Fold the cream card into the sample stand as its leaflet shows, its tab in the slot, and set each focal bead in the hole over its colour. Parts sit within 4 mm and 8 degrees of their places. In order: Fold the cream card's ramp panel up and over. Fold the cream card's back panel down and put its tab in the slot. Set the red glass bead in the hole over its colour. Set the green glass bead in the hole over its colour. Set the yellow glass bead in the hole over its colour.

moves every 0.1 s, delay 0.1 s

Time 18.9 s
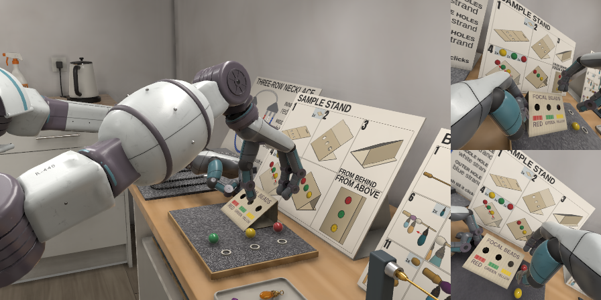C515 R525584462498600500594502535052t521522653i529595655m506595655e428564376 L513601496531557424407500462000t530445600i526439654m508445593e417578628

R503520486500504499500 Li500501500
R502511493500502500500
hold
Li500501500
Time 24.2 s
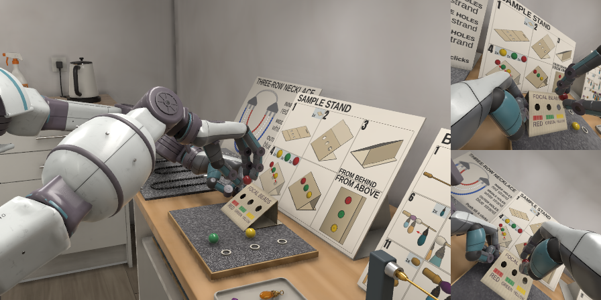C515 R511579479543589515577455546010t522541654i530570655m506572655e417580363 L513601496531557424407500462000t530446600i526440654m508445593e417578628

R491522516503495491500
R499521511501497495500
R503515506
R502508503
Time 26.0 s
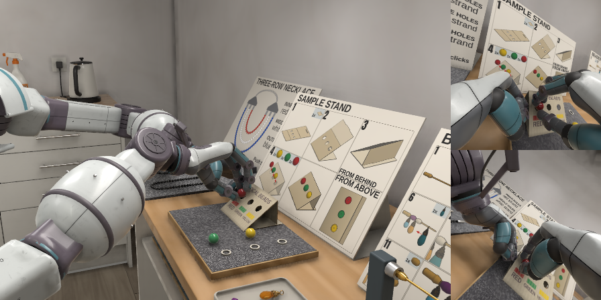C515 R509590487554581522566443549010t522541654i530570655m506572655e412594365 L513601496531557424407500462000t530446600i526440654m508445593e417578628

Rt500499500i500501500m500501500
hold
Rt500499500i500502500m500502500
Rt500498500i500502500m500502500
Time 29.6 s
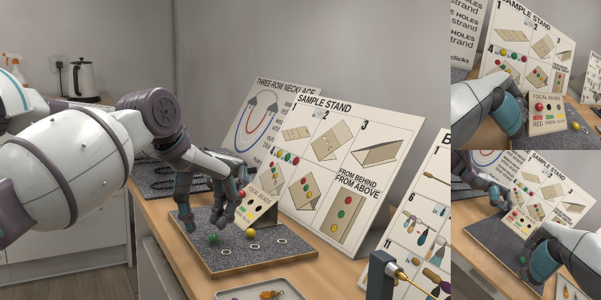C515 R493591444500600500584501554035t521530653i530585655m505585655e403568344 L513601496531557424407500462000t530446600i526440654m508445593e417579628

R507519502t500504500i500494500m500494500
R503516501t500503500i500494500m500494500
R501510500t500503501i500494500m500494500
R500505500t500504500i500493499m500494499
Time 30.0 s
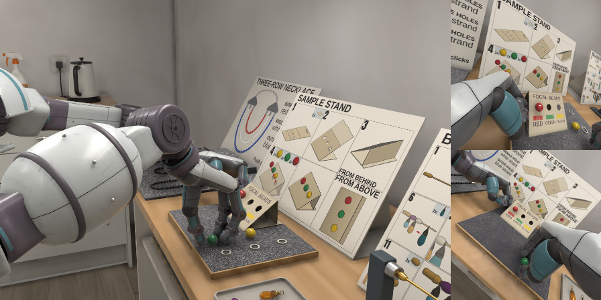C515 R495598445499600500584501554022t522535653i530577655m505578655e404571346 L513601496531557424407500462000t530446600i526440654m508445593e417579628

Rt500505500i500493500m500494500
Rt500506500i500493500m500495500
Rt500501500i500494500m501500500 Li500501500
Rt500503499i499497499m501498499
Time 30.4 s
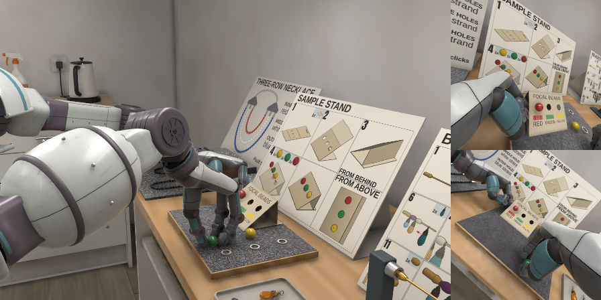C515 R496599445500600500584500554012t522538654i530570655m505572655e404572346 L513601496531557424407500462000t530446600i526440654m508445593e417579628

Rt500505498m500497498
hold
hold
hold
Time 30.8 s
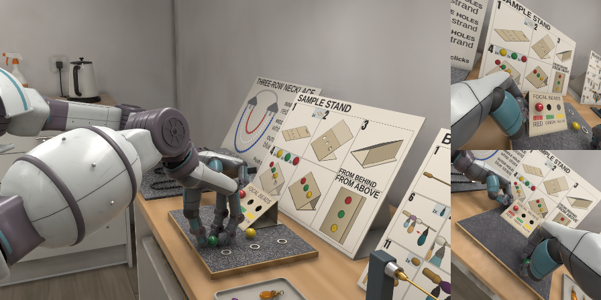C515 R495599445500600500584500554011t522539653i530568655m505573655e404572346 L513601496531557424407500462000t530445600i526441654m508445593e417579628

R500498500 Li500501500
R501493501
R503486507501500496500
R505482514503500492500
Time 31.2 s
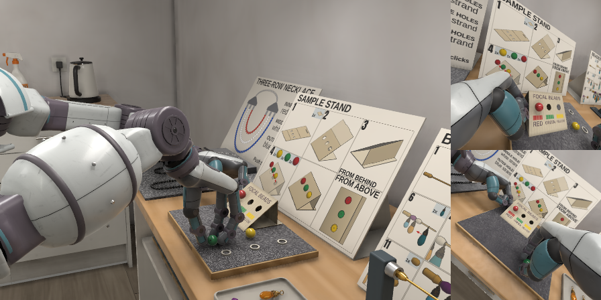C515 R496598445499600500584501554011t522539653i529568655m505572655e404571346 L513601496531557424407500462000t530446600i526441654m508445593e417579628

R507484523505499488500
R510488529506499485500 Li500499500
R512491532507499483500
R512491532507499482500
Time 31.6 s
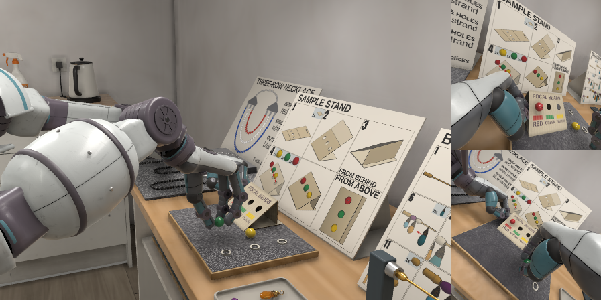C515 R499592453514599506583485554011t522539653i529568655m505573655e405573347 L513601496531557424407500462000t530446600i526441653m508445593e417579628

R512492533508499481500
R512492533508499481500
R512494531507499482500
R512496530506499484500
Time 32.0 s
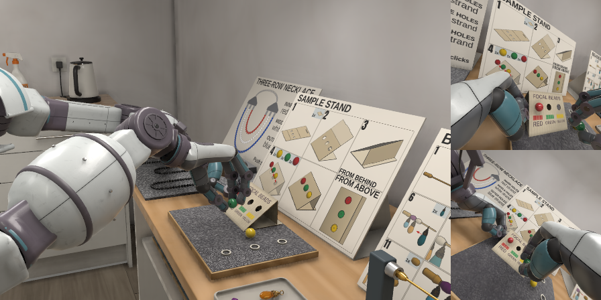C515 R505588467538591515575460552011t522539653i529568655m505572655e407581352 L513601496531557424407500462000t530446600i526441653m508445593e417579628

R512503523505499488500t499504499m501497499
R512508516503499492500 Li499498501
R509508507502500496500
R504504503 Li500499500
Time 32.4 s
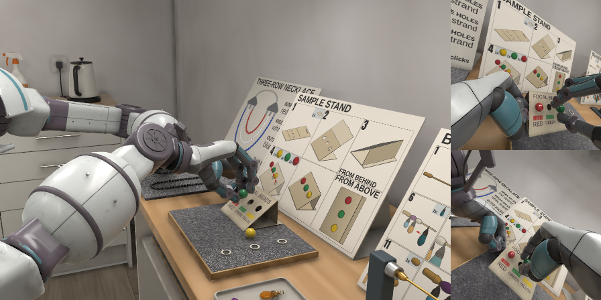C515 R511588477553582521567444550011t522539653i529568655m506573655e409591358 L513601496531557424407500462000t530446600i526441654m508445593e417579628

R501502500
hold
R501501500 Li499498501
hold
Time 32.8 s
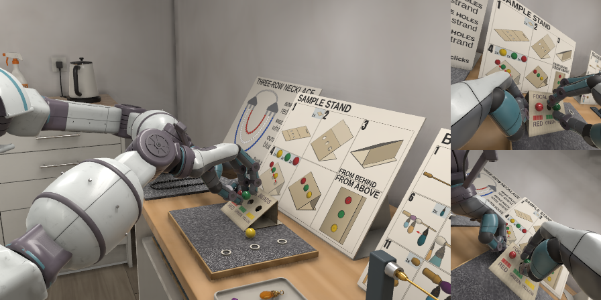C515 R512589478554581522566443549011t522539653i529568655m506573655e409592359 L513601496531557424407500462000t530446600i526440654m508445593e417579628

hold
Li500499500
R501501501
R504504504
R506505505
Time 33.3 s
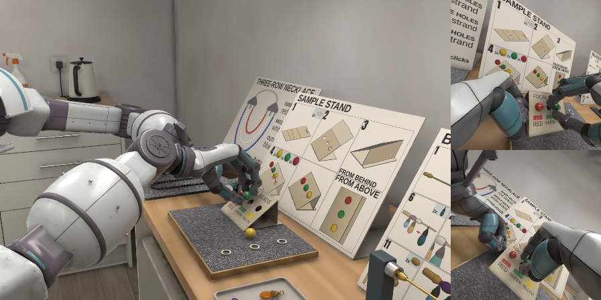C515 R513589478554581522566443549011t522539653i529568655m506573655e409593359 L513601496531557424407500462000t530446600i526440654m508445593e417579628

R505504504
R502502501
Li499498501
hold
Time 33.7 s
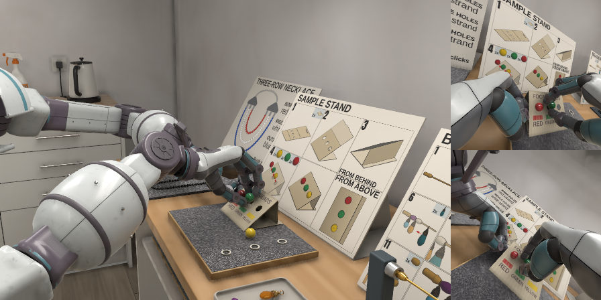C515 R514590479554581522566443549011t522539653i529568655m506573655e410593361 L513601496531557424407500462000t530446600i526440654m508445593e417579628

Li500499500
Li500501500
Rt499502500m500498500 Li499500500
Rt500501500i500501500m500499500 Li500499501
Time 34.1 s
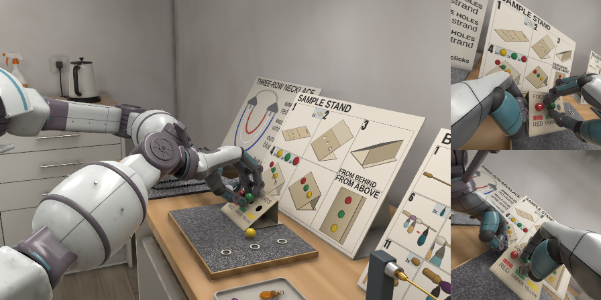C515 R514590479554581522566443549011t522539653i529568655m506573655e410593361 L513601496531557424407500462000t530445600i526439654m508445593e417579628

Rt500499500m500501500 Li500502499
Ri500501500 Li500501500
Rt500499500i500501500m500502500 Li500501500
Rt500498500i500502500
